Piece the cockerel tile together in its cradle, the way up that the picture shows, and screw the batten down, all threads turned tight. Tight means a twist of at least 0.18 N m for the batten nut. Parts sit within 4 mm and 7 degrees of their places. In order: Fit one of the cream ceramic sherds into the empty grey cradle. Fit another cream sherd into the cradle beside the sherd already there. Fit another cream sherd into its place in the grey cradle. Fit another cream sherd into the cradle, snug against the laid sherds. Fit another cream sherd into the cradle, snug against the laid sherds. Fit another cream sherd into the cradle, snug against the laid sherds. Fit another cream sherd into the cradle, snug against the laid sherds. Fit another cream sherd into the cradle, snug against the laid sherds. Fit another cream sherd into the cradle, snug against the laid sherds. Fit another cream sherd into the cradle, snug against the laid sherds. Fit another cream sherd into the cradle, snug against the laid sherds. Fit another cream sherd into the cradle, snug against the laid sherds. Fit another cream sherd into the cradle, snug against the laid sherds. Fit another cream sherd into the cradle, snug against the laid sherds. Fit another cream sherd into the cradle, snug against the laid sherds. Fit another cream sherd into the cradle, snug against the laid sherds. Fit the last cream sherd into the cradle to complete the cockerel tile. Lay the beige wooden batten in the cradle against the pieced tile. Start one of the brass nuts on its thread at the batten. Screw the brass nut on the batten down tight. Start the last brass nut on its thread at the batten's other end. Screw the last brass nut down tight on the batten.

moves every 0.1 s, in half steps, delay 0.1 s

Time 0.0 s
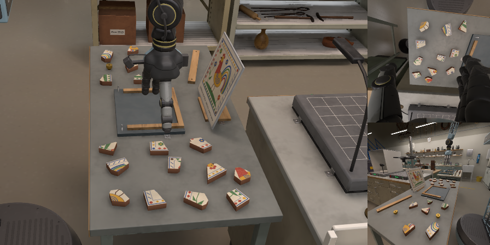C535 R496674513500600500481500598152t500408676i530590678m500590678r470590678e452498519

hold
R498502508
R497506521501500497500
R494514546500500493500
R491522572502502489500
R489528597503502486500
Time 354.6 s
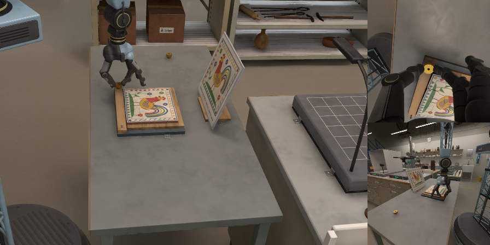C535 R453739649500600500593500537020t500477675i530595676m500520678r470594676e446554642

hold
R500498500500496500500t500514495m500478491
R500498500500488500500t500501500m500499500
R500498500501454502500t500499500m500501500
R500500500501418502500
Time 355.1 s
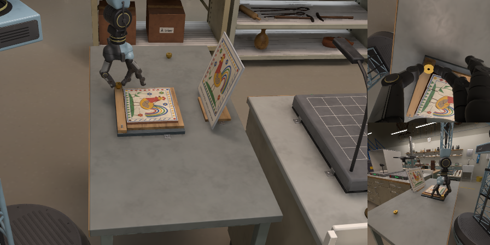C535 R453739650500600500586501551024t500475676i530595676m500523679r470594676e446554642

R500500500500400500500t500499499
R500500500502396499500m500500499
R500500500502398499500t500496499i500502499m500504499r500502499
R502500499500406500500t500494500i500515492m500507500r500515492
R500500500500442500500t500494500i500520489m500505500r500517491
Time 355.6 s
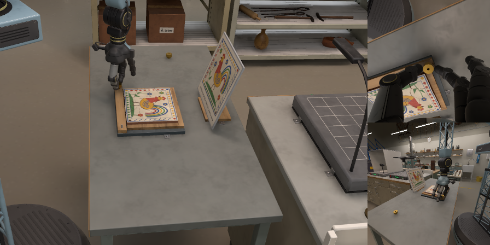C535 R453739650500600500509500600031t500471675i530600674m500526678r470598674e446554641

Rt500498500i500519488r500516490
Ri500514490r500515490
Ri500510492r500512491
R500500500500500500500i500507494m500499500r500510492
Rt500504500m500496500
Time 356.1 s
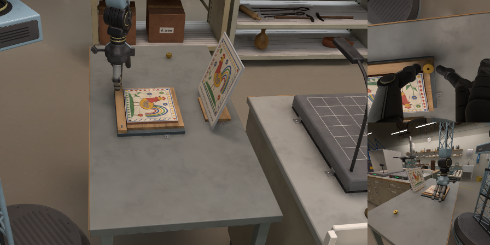C535 R453739650500600500500500600036t500469675i530623658m500528678r470620661e446554641

hold
Rm500496500
Rt500504500m500496500
Rm500496500
Rt500504500m500496500
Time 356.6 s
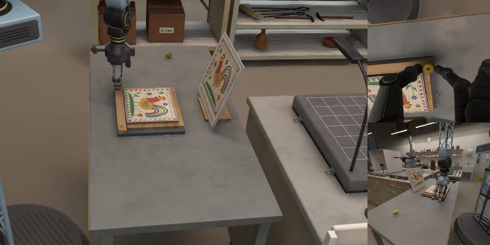C535 R453739650500600500500500600025t500474675i530623658m500522678r470622659e446554641

Rt500499500m500496500
Rt500504499i500501499m500492498r500502498
Rt500515495i500498502m500477491r500499501
Rt500525490i500494505m500465482r500495504
Rt500526488i500491507m500462479r500492506
Rt500527488i500491507m500461479r500492506
Rt500526489i500494504r500492506
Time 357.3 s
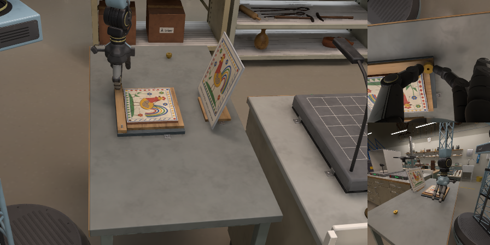C535 R453739650500600500500500600020t500476675i530612668m500519678r470614666e446554641

Ri500497502r500492505
Rr500493505
hold
R500498500500506500500r500496502
R500498500500536500500i500502498r500501499
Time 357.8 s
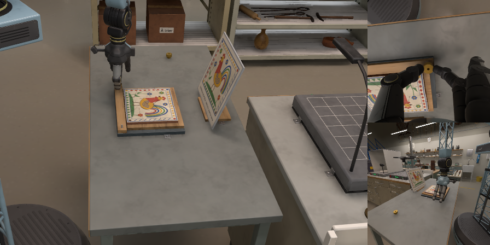C535 R453739650500600500502500600020t500476675i530606672m500519678r470605672e446554641

R500500500498570501500r500502499
R500500500498586501500r500498501
R500498500500582500500r500497502
R499498498500550500500r500499500
R497500499500516500500r500499500
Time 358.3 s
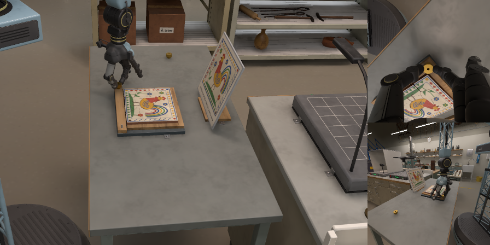C535 R453739650499600500561501579020t500477675i530602674m500520678r470604673e446554641

hold
Rr500496502
Rr500495502
hold
R498500501500504500500r500496502
R498500501500528500500r500496502
R498500501500548500500
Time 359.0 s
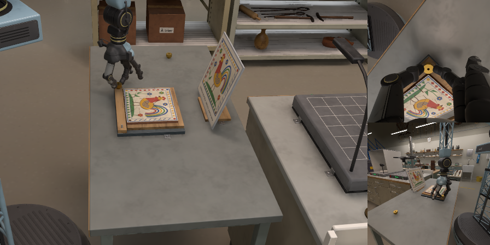C535 R453739650499600500566501575020t500477675i530602674m500520678r470597675e446554642

R498500501500536500500
hold
hold
R498500501500528500500
R498500501500552500500
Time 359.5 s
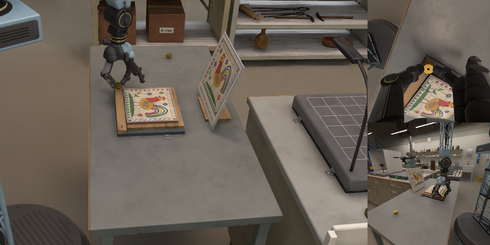C535 R453739650499600500582501558020t500477675i530602674m500520678r470595676e446554642

R498500501500538500500
R498500501502514499500
hold
hold
R498492501500496500500t500519492i500505497m500469485
